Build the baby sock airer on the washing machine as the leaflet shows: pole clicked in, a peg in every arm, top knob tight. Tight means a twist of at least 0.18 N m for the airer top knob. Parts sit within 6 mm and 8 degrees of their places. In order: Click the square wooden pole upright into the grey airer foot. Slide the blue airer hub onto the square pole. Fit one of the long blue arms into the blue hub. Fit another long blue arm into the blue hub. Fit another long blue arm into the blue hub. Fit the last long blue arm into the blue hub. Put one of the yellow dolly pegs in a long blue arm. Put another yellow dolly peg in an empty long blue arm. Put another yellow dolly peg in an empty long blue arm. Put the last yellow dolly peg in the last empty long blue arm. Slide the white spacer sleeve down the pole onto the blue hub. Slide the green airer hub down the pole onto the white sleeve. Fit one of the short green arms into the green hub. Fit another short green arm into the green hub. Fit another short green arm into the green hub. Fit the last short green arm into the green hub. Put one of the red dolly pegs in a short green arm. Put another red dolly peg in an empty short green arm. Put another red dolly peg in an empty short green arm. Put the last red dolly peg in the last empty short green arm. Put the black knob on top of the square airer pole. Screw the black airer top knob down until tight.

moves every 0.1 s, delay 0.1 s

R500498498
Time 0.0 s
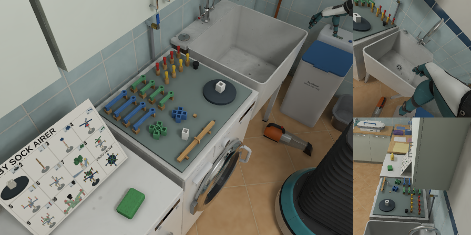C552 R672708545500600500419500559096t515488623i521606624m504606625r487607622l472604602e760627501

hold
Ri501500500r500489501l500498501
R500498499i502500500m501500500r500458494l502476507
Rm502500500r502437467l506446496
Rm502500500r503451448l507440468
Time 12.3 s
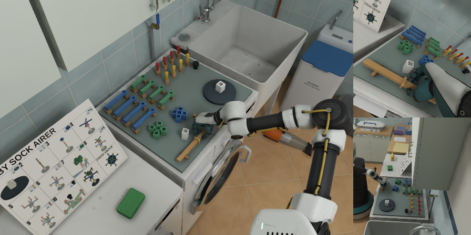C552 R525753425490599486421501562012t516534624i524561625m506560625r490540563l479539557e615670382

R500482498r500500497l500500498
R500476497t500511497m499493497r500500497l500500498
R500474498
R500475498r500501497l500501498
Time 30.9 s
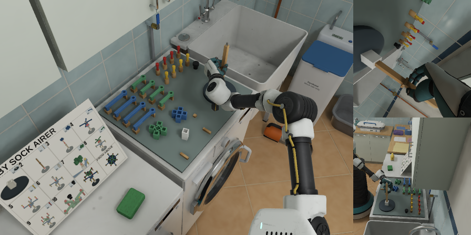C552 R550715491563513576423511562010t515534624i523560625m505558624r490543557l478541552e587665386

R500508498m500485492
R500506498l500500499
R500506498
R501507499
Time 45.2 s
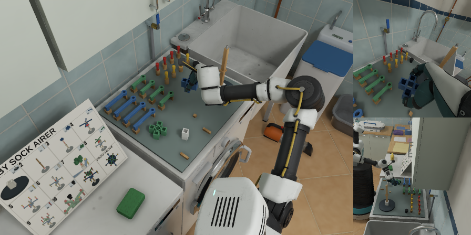C552 R515715468461590518535496593062t515509624i524586626m507586625r490542556l478541551e592655391

R525457522502508500500
R526457521502507500500
R527458520502507500500
R527458519502507500500
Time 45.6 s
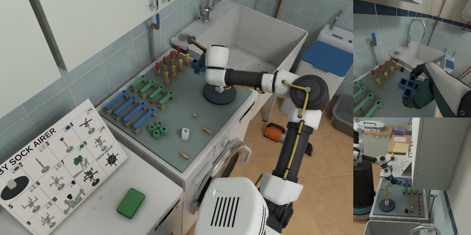C552 R526699478464590525545493589062t515509624i524586626m507586625r490542556l478541551e593651388

R528458519502508500500
R530459517502508500500
R533462516500509501500
R537472515498510501500
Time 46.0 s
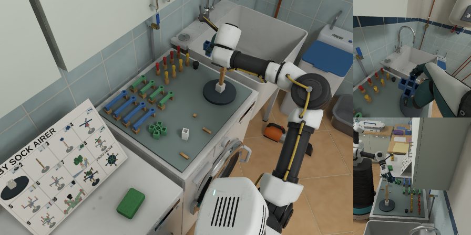C552 R537683486466589530554492584062t515509624i524586626m507586625r490542556l478541551e592646385

R538484512496510501500
R530498508495509501500
R519506504495507501500
R508507500
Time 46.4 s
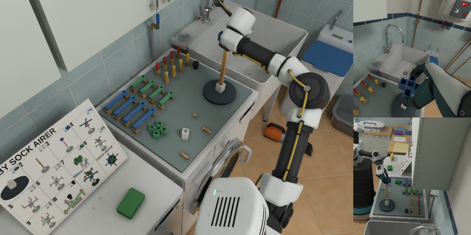C552 R551679491468590529565498576062t515509624i524586626m507586625r490542556l478541551e590646385

R503502498499501500500
hold
hold
hold
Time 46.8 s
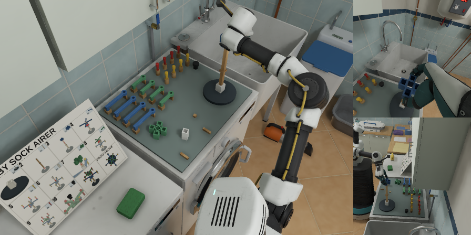C552 R552680491469591528566500575062t515509624i524586626m507586625r490542556l478541551e590646386

R499501498500500501500
R499504498
R499507498501500501500t502512499m499493499r500501499
R500508498
R501507498
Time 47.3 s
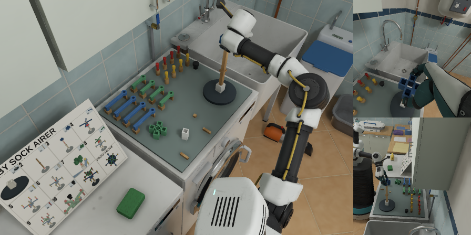C552 R552682491468590528566500575062t515509624i524586626m506586625r490543556l478541551e591648386

R501505498
R500504497
R500504497
R500505498t499512500
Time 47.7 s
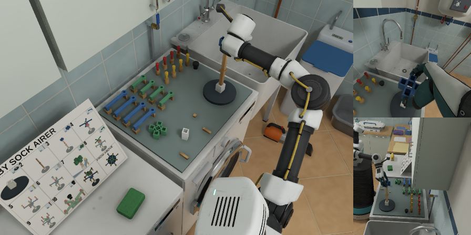C552 R552685491468590528566500575062t516509624i524586626m506585625r490543556l478541551e593650387

R500504498
R500502498
hold
hold
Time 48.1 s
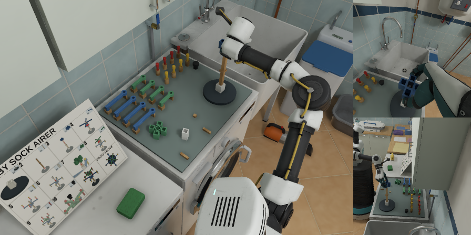C552 R552688491468590528566500575062t515508625i524586626m506585625r490543556l478541551e594651388

hold
R500507498
R500516498500501500500
R501523499500502500500
R500524499500502500500
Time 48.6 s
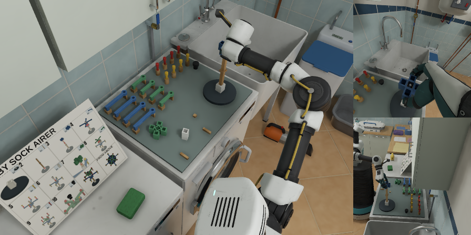C552 R552691491468590528566500575062t515508625i524586626m506586625r490543556l478541551e596653388

R500525498500502500500
R500525498
R500525498501502500500
R500525498
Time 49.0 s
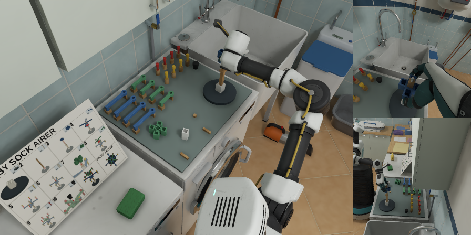C552 R552702491468590529568500573062t514508625i524585626m506585625r490543556l478541551e598659391

R500523498500502500500
R500520498
R500515498500501500500
R500510498
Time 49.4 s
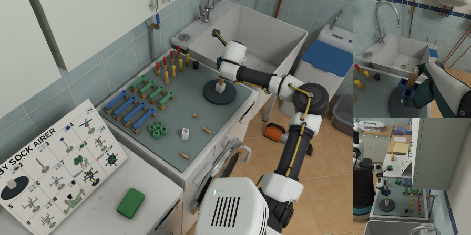C552 R552712491469590530570500571062t514508625i524585626m506585625r490543556l478541551e600665393

R500505498
hold
hold
hold
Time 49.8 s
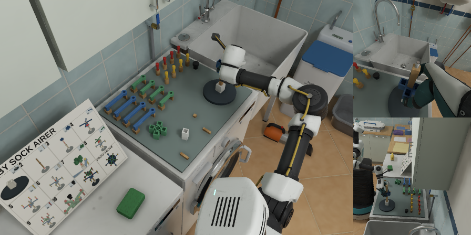C552 R552715491469590530570500571063t514508625i524586626m506586625r490543556l478541551e600667393

Rt501506500i500498500m500497500
Rt500499500i500499500m500499500
R500497499t500498500i500502500m500502500
R500495499t500496500i500504500m500504500
R500486498t500490500i500510500m500511500r500499502l500499501
R500475497501500500500m500509500r500496503l500498505
R498465495503497498500t501495500r500498506
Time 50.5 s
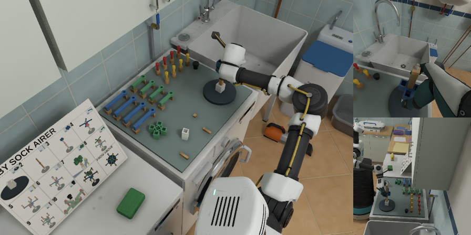C552 R552712491469590530570500571079t514500625i524594626m506594626r490542557l478541551e600666393

R494460494505493496500r500499504
R491455494508489494500r500500503l501500502
R487454496510487494500r500500502
R476463494510486494500r500500502l500500502
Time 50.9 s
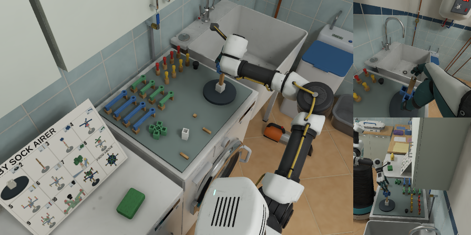C552 R549696490471589535562490578084t515497625i524596626m506597625r490540562l479539556e601661390

R465478490508486494500r500500502l500500502
R461501483501488494500r500500502
R466520477494492494500r500500502l500500502
R477534475489495495500r500500502
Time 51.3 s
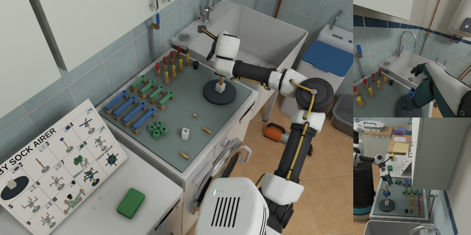C552 R536691486473590535546480587084t515497625i524596626m506597625r490540564l478539558e597654388

R486539477488497496500
R494533483490499497500l501500500
R497523488493499498500
R499511493
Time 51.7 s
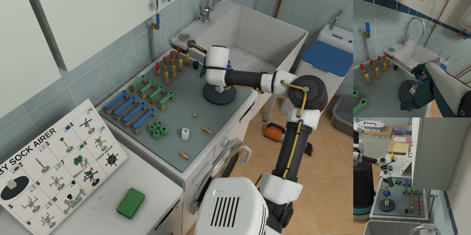C552 R531706477477595521542491590084t515497625i524596626m506597625r490540566l479539560e593652389

hold
hold
R500497498
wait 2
B500500501
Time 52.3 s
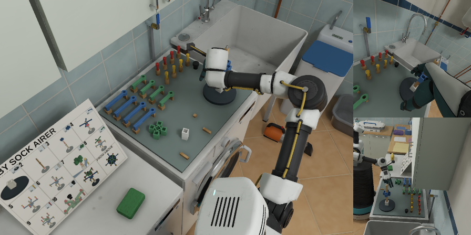C552 R530708476477595519541492591084t515497625i524596626m506597625r490540566l479539559e593653389

B499504510
B496509527
B493515544
R499496496500500499500 B491519556
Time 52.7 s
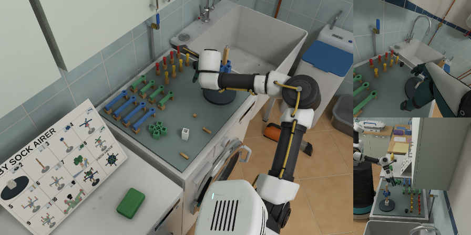C552 R519708473476595517536492593084t515497625i524596626m506597625r490540566l479539559e588653389

B491521560
B491520557
B493516547
B495510531
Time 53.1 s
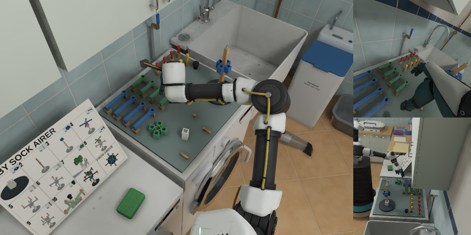C552 R484708455474596513520492598084t515497625i524596626m506597625r490540566l479539559e567652386

R502500501
hold
hold
hold
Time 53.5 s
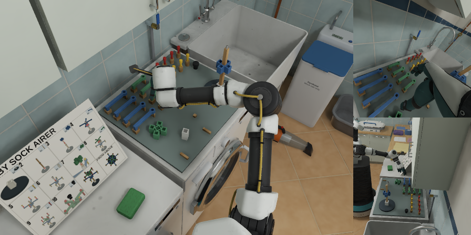C552 R478708452474596512516493598084t515497625i524596626m506597625r490540566l479539559e560653384

hold
hold
hold
hold
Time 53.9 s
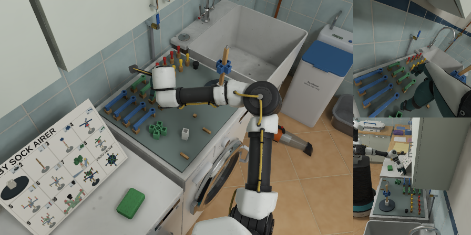C552 R478708452474596512516492598084t515497625i524596626m506597625r490540566l479539559e560652384

hold
hold
hold
R498501497500497498500t500506500i500494500m500493500
R495504496500493497500t500511500i500489500m500488500
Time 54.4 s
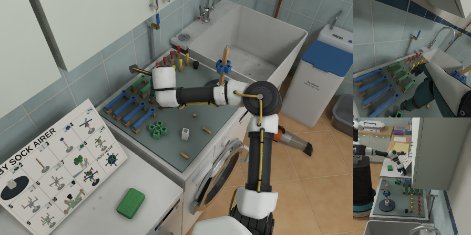C552 R478708452474596512516492598084t515497625i524596626m506597625r490540566l479539559e560652384

R492508495501489495500t500510500i500489500m500488500
R490510494501486493500t500510500i500489500m500488500
R489512493501484492500t500509500i500489500m500488500
R489512492501483492500t500509500i500488500m500488500
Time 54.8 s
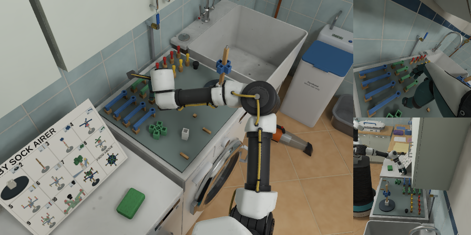C552 R475712450479597509502491600059t515509625i524583626m506582625r490540566l479539559e558652384

R489514492501483493500t500509500i500495500m500495500
R489513492501483493500t500509500i500494500m500495500
R489514492501483493500t500502499i500496499m500497499
R489513492501483493500t500503500i500497500m500498500
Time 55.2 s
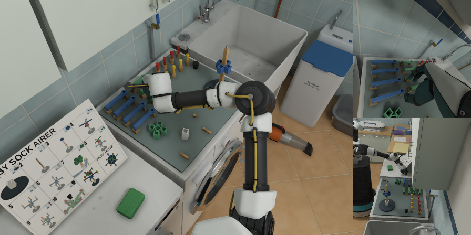C552 R471718448488599506478491597037t515521625i524573626m506572625r490540566l479539559e555653385

R490514491501483492500t500503499i500498499m500498499
R490513491502483493500t500508498i499497499m500497499r500500498l500500498
R490514491502483493500t500502500i500499500m500499500r499500500l500499500
R491514491502483493500t500503500i500498500m500499500r500500499l500500499
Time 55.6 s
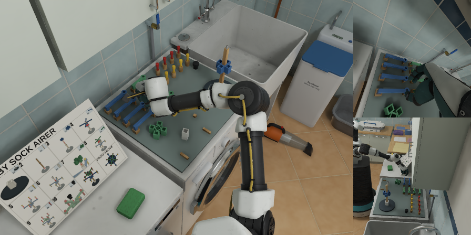C552 R467724445497600506454493589028t515526624i524568625m506568624r490540566l479539559e550652385

R491514491502483493500t500497501i500502501m500502501r500500501l500500501
R491515491502483493500
R492515492502484494500
R494513493502485494500
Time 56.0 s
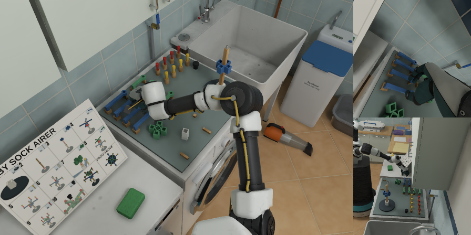C552 R463731442506599509434497575029t515525624i523569625m506569625r490540566l479539559e545652385

R496510494502488496500
R498506496501492497500
R500503497501496498500
hold
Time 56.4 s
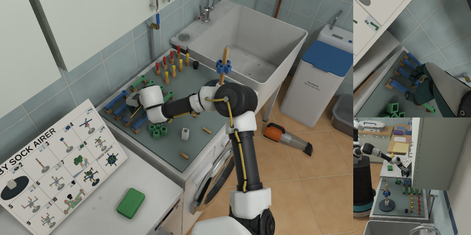C552 R461736440511599513422500563030t515524624i523569626m506569625r490540566l479539559e542653385

hold
hold
R501507499499500501500
R501516499
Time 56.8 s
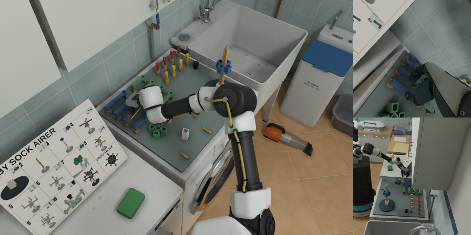C552 R461737440511598514421500562030t515524624i523569626m506569625r490540566l479539559e541653385

R501521500
R500520500
R501518499
R501514498
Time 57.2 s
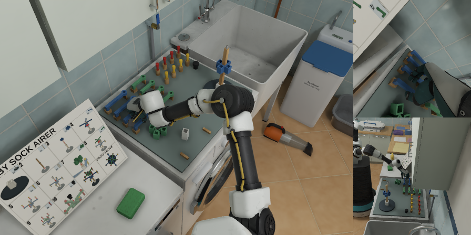C552 R461744440511599513421501562030t515524624i523569626m506569625r490540566l479539559e540657387

R501507498
R501502498
hold
hold
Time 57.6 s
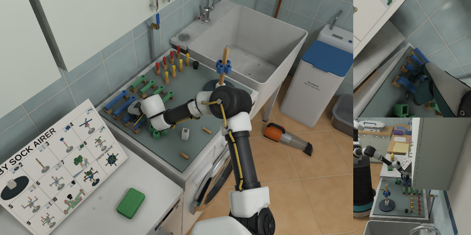C552 R461749440511599513421500562030t515524624i523569626m506569625r490540566l479539559e540660388

R500498499500501500500
hold
hold
Rt500505500i500495500m500495500
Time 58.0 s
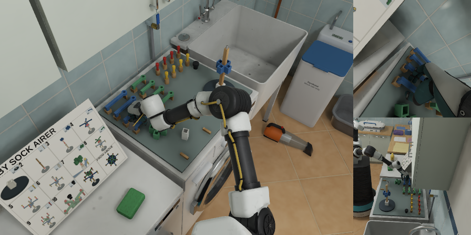C552 R461749440511599513422501562030t515524624i523569626m506569625r490540566l479539559e539660388

hold
R501498498t500505500i500494500m500495500
Rt500504500i500494500m500495500
Rt500504500i500494500m500495500
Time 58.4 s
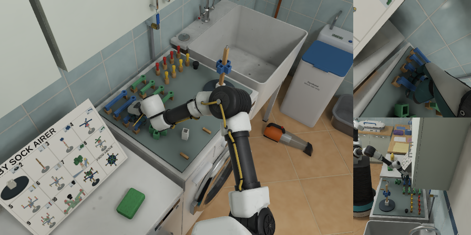C552 R461749440511599513422501562019t515530624i523563626m506564625r490540566l479539559e539660388

Rt500504500i500494500m500495500
Rt499504500i500494500m500495500
Rt499500500i500499500m500495500
Rt500504499i500497499m500498499
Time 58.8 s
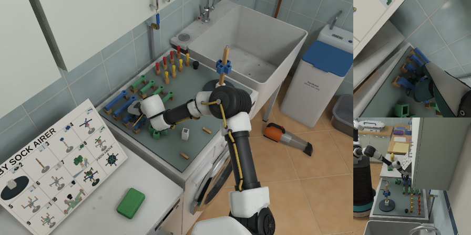C552 R461749440511599513422500562012t515532625i524558627m506559626r490540566l479539559e539660388

Rt501509497i499495498m500497498r500501498l500500498
Rt501513496i499493497m500496497r500500497l501500497
Rr500500497
R501495498r500500497l501501497
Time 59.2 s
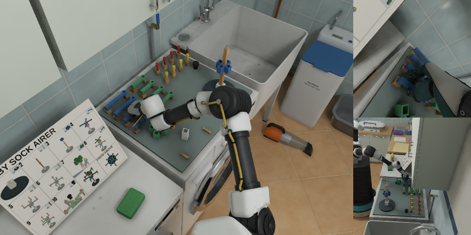C552 R461749440511599513422501562010t515533624i524558626m506558625r490540564l479539557e539660388

R501490498t501511497r500500497
R501484498r500500497l500500498
R500480498r500500497l500500498
R500479499
